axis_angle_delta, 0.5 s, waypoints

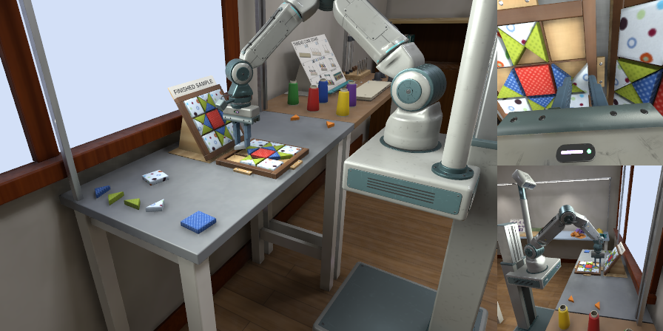R 520 202 885, 0 0 -100, 100 5 0, 27. Base. Camera -170 1061 1300, 56 -72 -41, -80 -60 -4

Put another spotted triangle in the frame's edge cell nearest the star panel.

position: -0.3 0.0 -0.9; rotation: 0.29 -0.96 -0.06 0.1; gripper: 3.7
base: 0.0 0.0 0.0
